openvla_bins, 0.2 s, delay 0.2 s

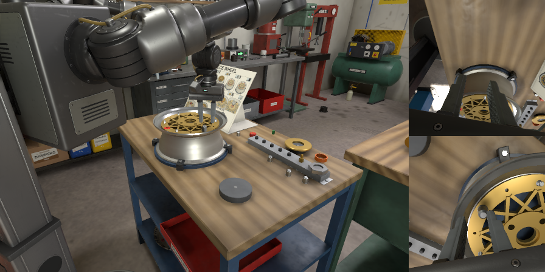R 9 -60 849, 1 90 43, -98 -8 19, 30. L -235 -269 1120, 13 99 9, 94 -16 31, 32. Base. Camera 477, -1 -90 -43

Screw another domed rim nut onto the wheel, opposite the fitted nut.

154 137 119 128 78 105 74 138 137 150 150 152 143 73 128 128 128
